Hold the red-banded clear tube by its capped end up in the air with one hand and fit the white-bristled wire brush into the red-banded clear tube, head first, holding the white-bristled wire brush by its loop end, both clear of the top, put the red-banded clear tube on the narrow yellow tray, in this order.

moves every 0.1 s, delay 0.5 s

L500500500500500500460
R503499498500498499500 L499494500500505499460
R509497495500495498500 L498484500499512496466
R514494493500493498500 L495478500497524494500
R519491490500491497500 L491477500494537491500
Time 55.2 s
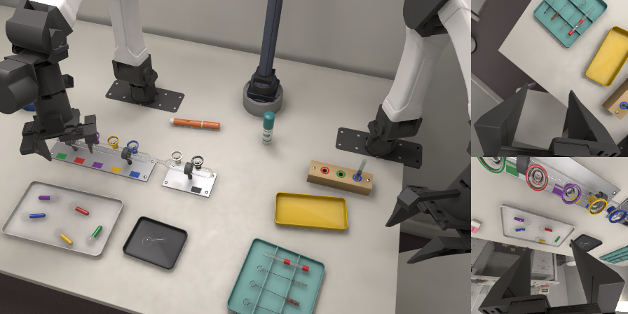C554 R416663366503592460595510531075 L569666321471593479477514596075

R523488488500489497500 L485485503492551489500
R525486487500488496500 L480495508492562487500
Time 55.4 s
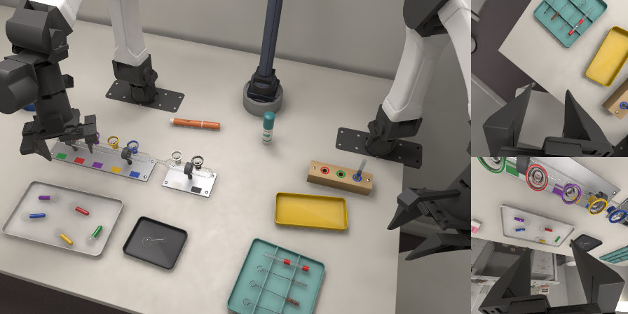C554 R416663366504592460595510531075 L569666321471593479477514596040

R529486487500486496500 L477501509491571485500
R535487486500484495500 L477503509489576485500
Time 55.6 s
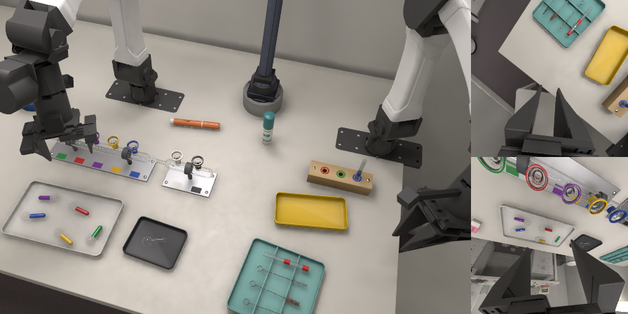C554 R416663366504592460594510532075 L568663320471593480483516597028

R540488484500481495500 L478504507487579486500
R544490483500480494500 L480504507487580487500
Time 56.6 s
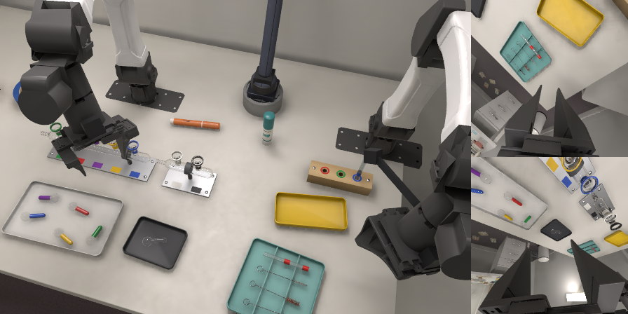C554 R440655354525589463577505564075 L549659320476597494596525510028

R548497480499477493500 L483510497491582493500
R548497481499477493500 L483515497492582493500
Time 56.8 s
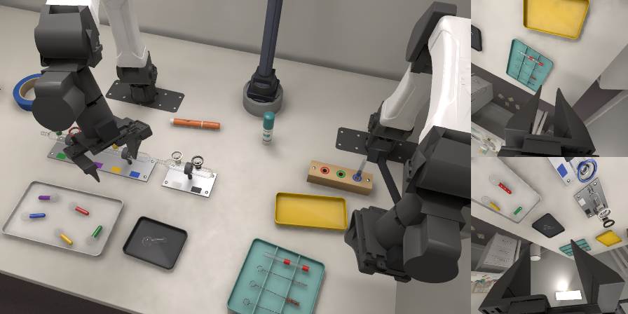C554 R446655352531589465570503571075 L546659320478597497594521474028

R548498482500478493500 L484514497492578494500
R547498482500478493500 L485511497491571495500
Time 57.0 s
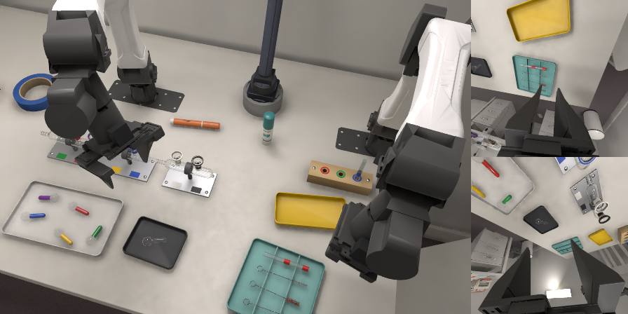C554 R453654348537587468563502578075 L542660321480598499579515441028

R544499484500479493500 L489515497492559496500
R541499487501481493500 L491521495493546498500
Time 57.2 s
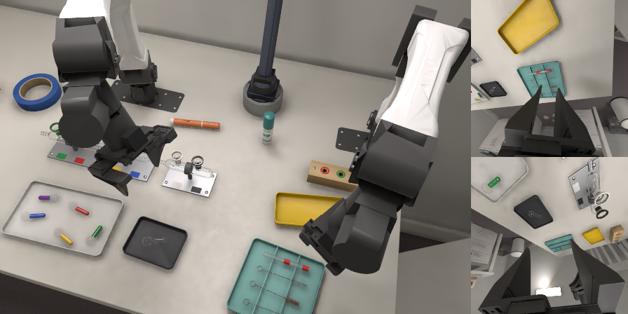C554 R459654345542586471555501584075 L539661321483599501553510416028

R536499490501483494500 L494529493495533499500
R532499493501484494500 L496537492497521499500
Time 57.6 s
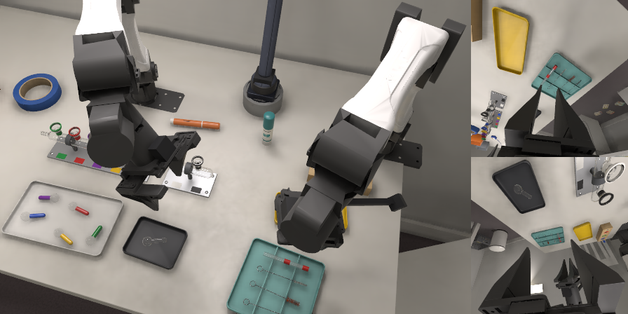C554 R472653338551583479538501593075 L533664322489599504491503400028

hold
hold
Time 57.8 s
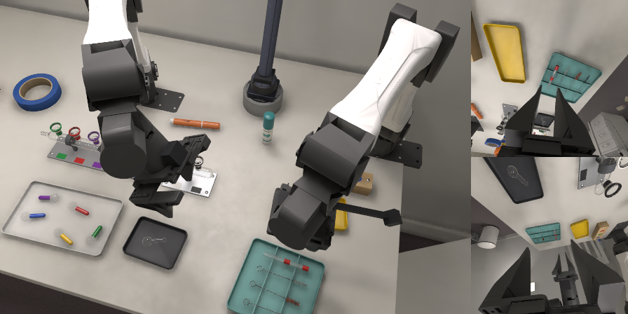C554 R477653336555582482530501595075 L533669323492600506473503404028

hold
hold
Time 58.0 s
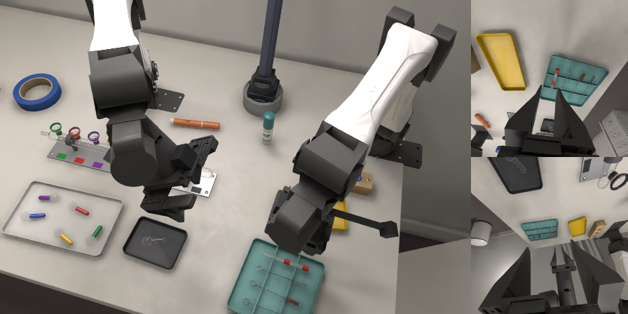C554 R480652334557581485524501597075 L533673322493600506466503406028

hold
R505502500501498499500
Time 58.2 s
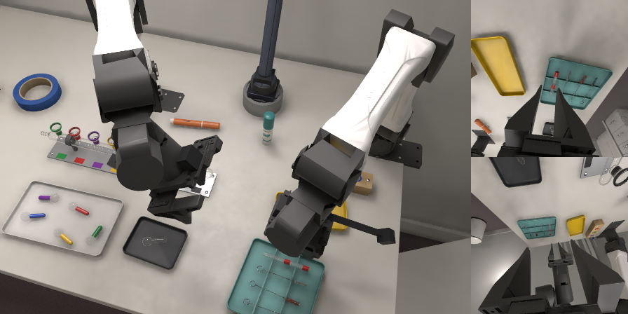C554 R482652334558580487522500598075 L533676322493600505465502406028

hold
hold
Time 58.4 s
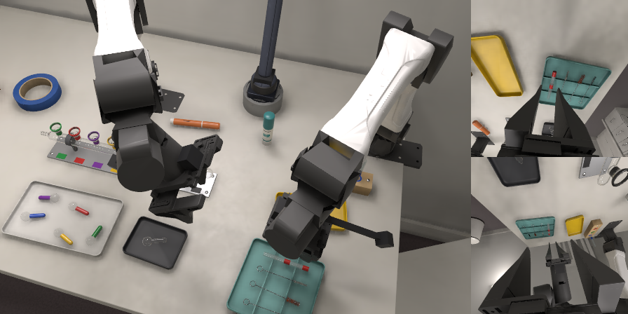C554 R482652335559580488521500598075 L532676321492600504464501407028

L502516497501499497495
L504524495501497496500
L505533494500495495500
L505538494500494494500
L505537495
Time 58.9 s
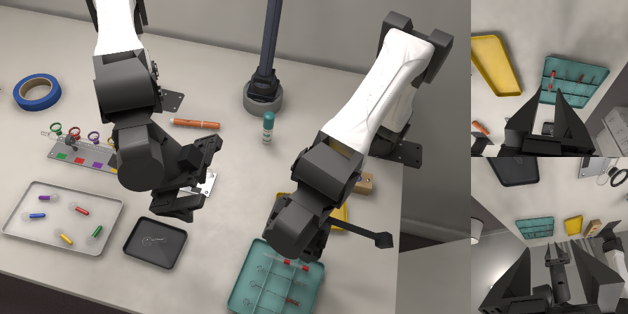C554 R482652335559580488521499598075 L532676321492600504464501407028

L503533495499496496500
L502527495
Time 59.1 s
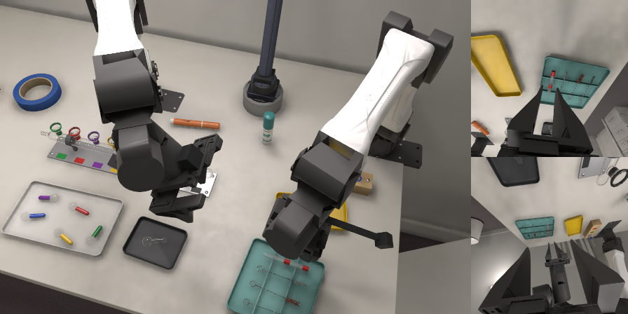C554 R482652335559580488521499598075 L532677320492600504465501407023

L501522497
hold
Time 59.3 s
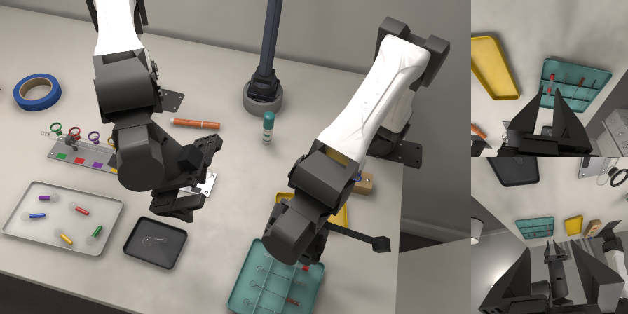C554 R482652335559580488521499598075 L533681320494600505466503406023

L501513498
hold
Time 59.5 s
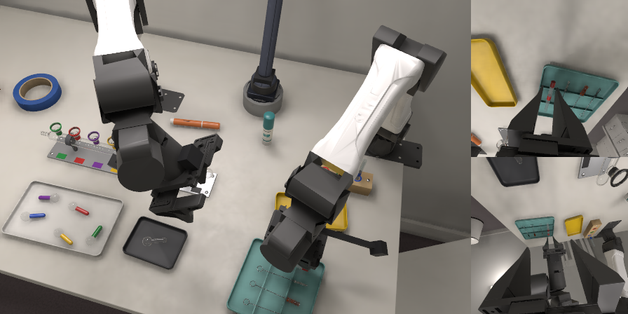C554 R482652335559580488521499598075 L533686319496600505468504405023

hold
hold
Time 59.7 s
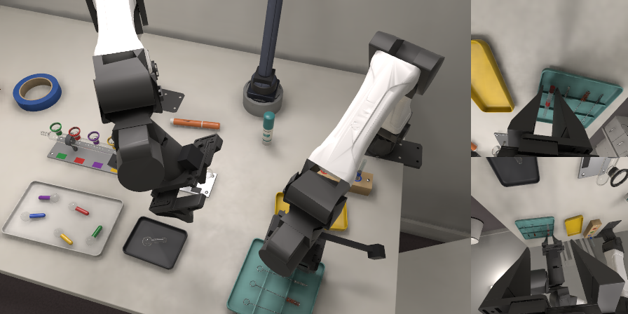C554 R482652335559580488521499598075 L533688319497600504468503405023

hold
hold
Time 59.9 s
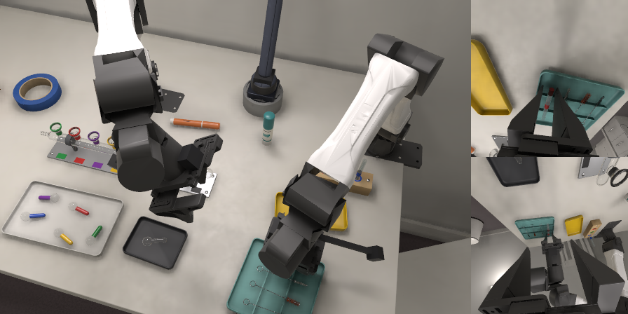C554 R482652335559580488521499598075 L533689319497600504468502405023

L502505500500499499485
L501502500500499500500
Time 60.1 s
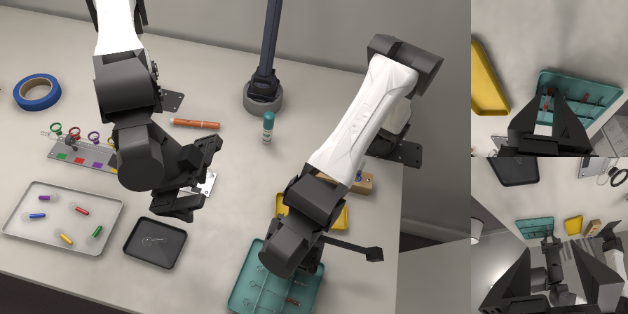C554 R482652335559580488521499598075 L533689318496600503468502405023

L501501500
hold
hold
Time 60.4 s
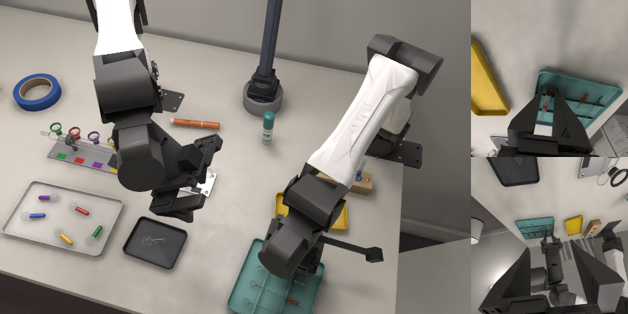C554 R482652335559580488521499598075 L533689318496600503468501405023

hold
hold
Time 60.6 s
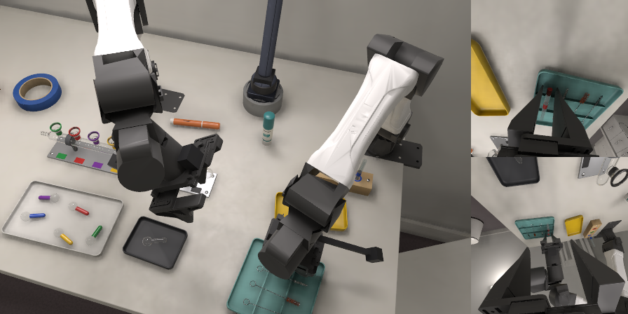C554 R482652335559580488521499598075 L533689318496600503468501405008

R514508491500500500460 L500484498498499501500
R525514482499501501460 L501467497497500502500
R540522473499501501460 L510452502494501504500
R552529467 L521439507490503506500
R557533464 L532433513483505510500
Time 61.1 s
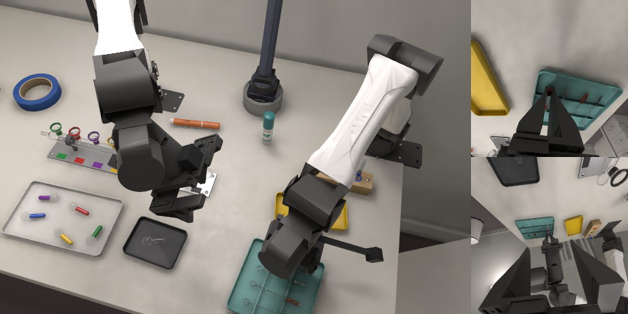C554 R482652335559580488521499598075 L533689318496600503468501405008

R558536464 L542437520478506512500
R554540466 L544451524478507511500
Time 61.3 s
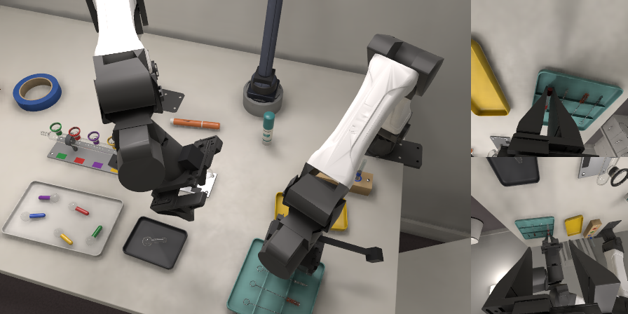C554 R484653334559580488521499598047 L533689318496600503469502405008

R547542470498503500500 L537463520479508509500
R533537480497503500500 L523476509484507506500
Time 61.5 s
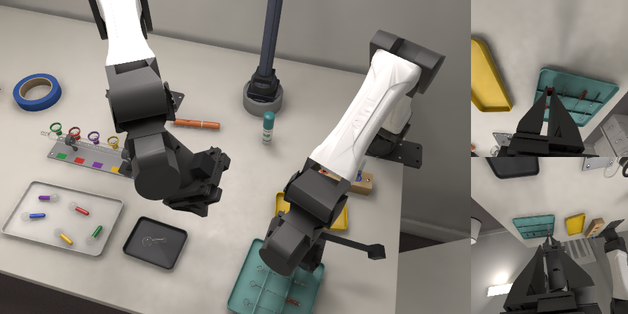C554 R490656331559580489520499598028 L533682318493600500468498405008

R519528489496503499500 L511488501489505503500
R509521493
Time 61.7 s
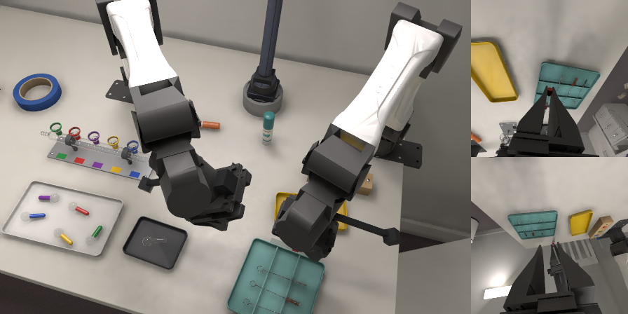C554 R499661326559580489519499598028 L539671321486599490468486406008

R504518495 L500501495
R502506494
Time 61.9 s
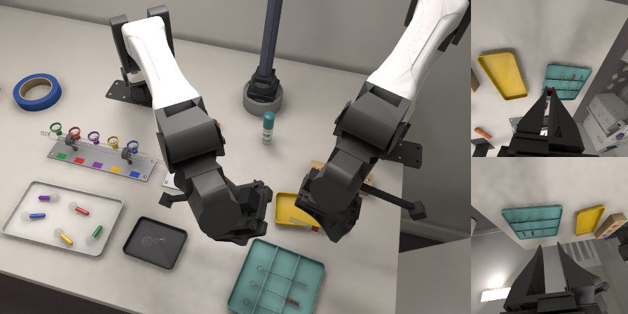C554 R507666322559580489519500598028 L546664326481596480467475409008

hold
hold
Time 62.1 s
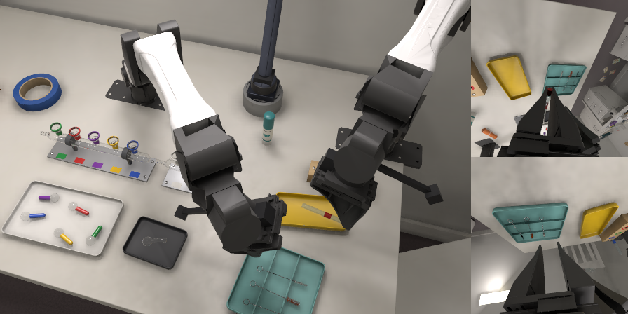C554 R511671321559580488519500598028 L549661328478594475465468412008

hold
hold
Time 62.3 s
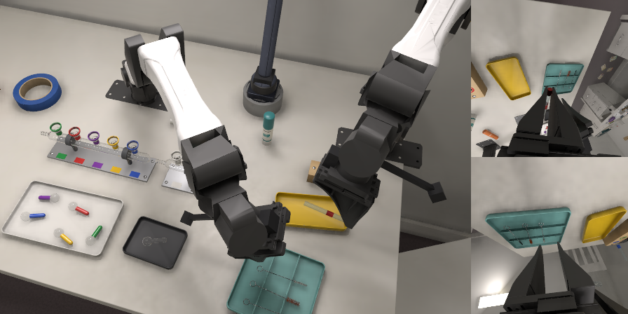C554 R511678322558581490520498598028 L549661327477594474464467413008

hold
hold
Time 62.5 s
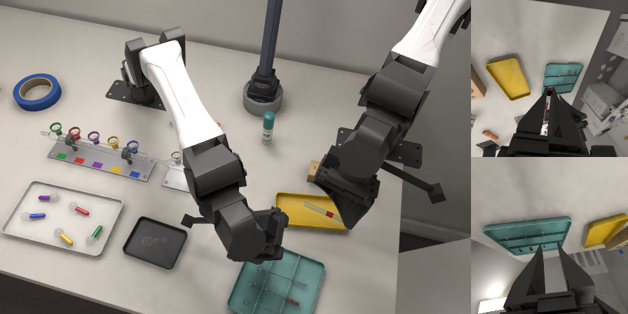C554 R511680321558580489520499598028 L549661327477594474464467413008

R500498494496503499500
R500507491496504499500
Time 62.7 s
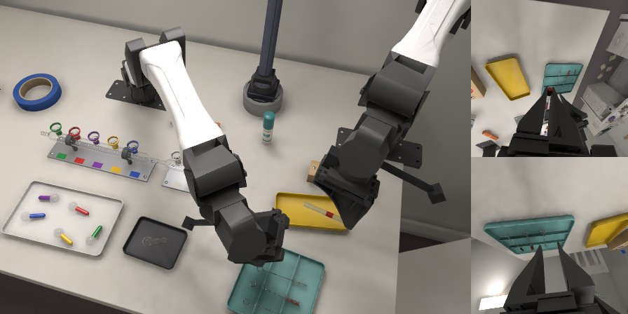C554 R512679320559580487521500598028 L549661327477594474464467413008

R500513490495505499500
R500514489
R501510490
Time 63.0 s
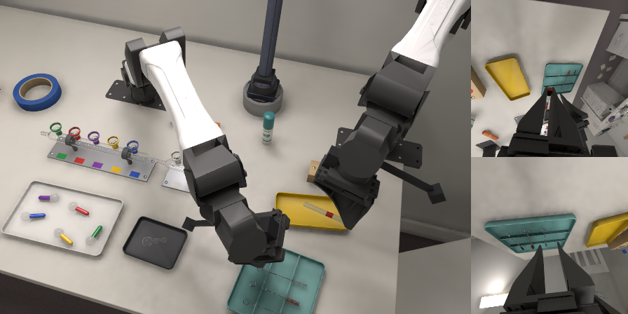C554 R512679320559580487521501598028 L548661327477594473464466413008

R501506490
R501502491495502498500
